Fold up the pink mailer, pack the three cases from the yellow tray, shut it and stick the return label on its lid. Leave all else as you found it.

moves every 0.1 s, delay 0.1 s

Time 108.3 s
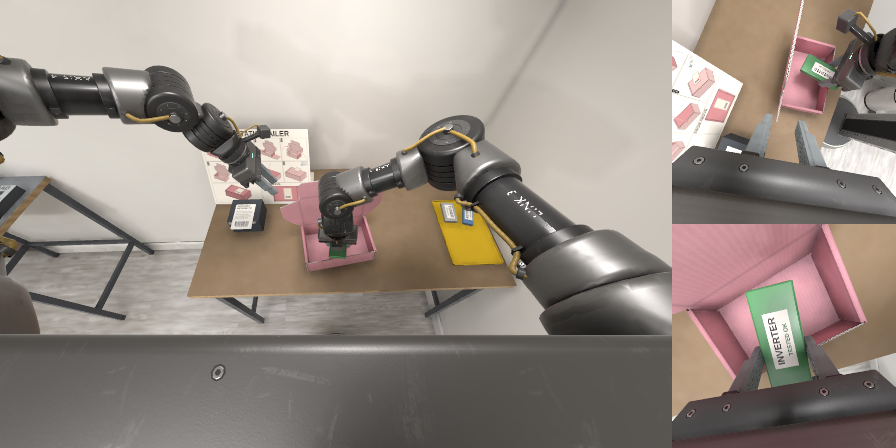C556 R501665342501598521600499498055e554565334 L459618362541591508519500402033e386530320 E500557

R471511510500485501500
R483507507500491500500
R493503504500495500500
R497501501
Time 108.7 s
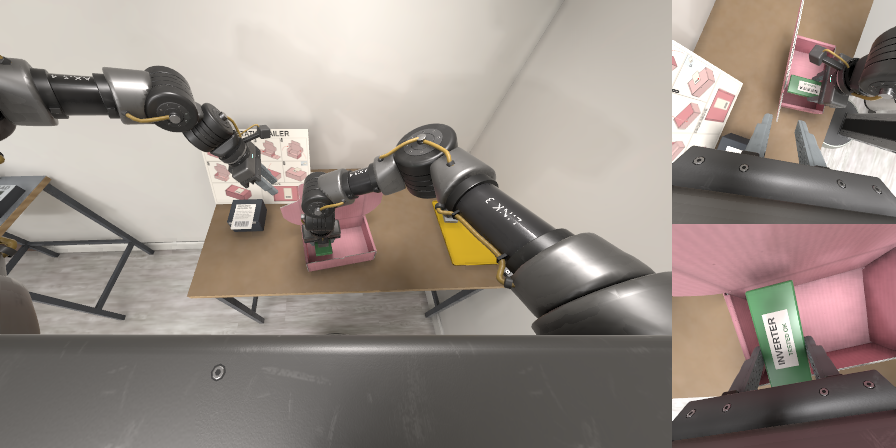C556 R490669346497598520598499518055e543567331 L459618362541591508519500402033e386530320 E500557

hold
R500500500
hold
L500500500
R501500500
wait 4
R500517501
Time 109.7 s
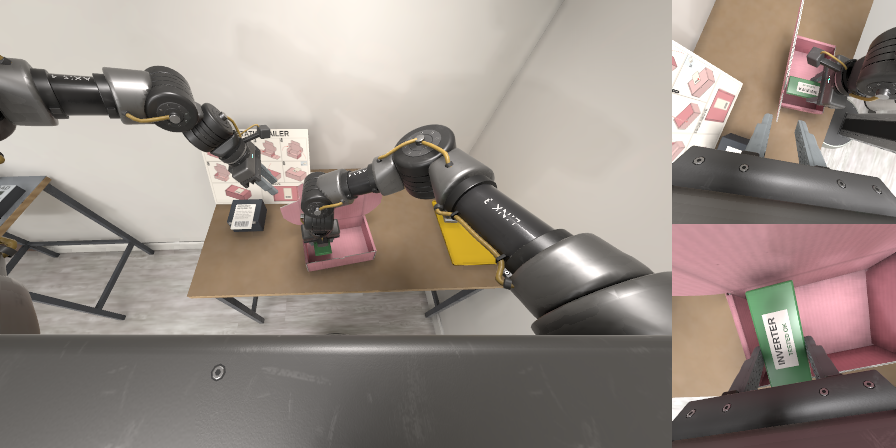C556 R489669346496598520598500519055e543567331 L458618362541591508519500402033e386530320 E500557

R500535502e499532491
R501546501e498542487
R501545501e500543484
R501535500
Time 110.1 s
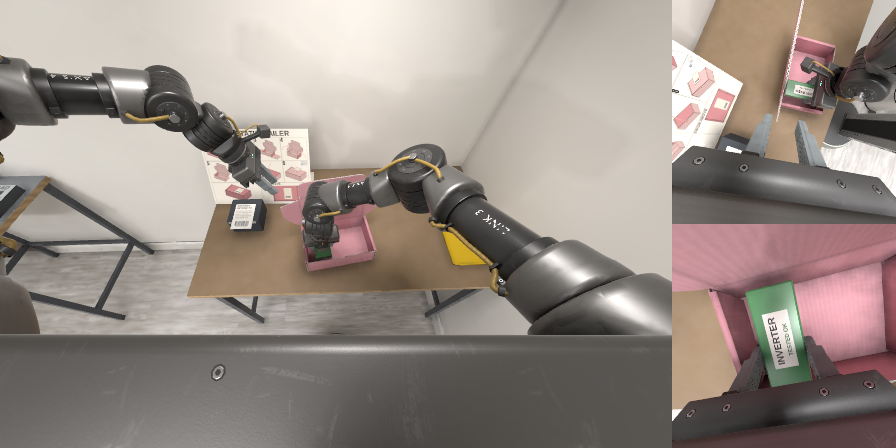C556 R490680347497598520598500518055e542577328 L459618362541591508519500402033e386530320 E500557

R501524499
R500512500
hold
hold
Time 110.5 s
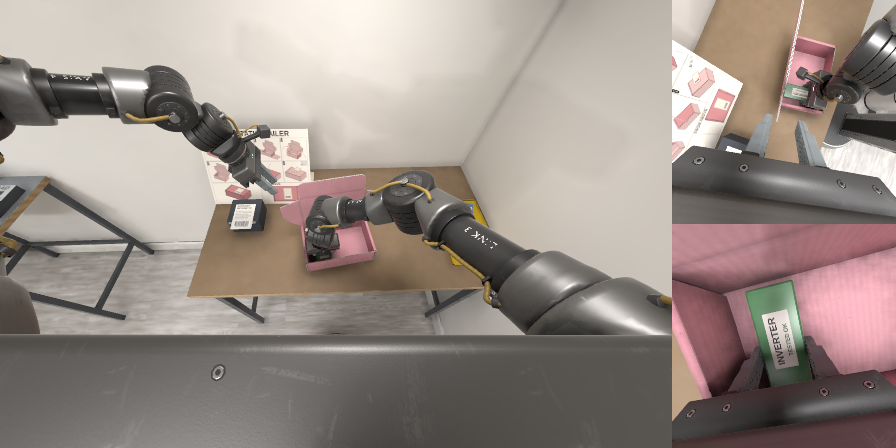C556 R490691347496598520598500519056e541586324 L458618362541591508519500402033e386530320 E500557

hold
R500502500500500500510
R501502500500500500504
R501502500500500500505
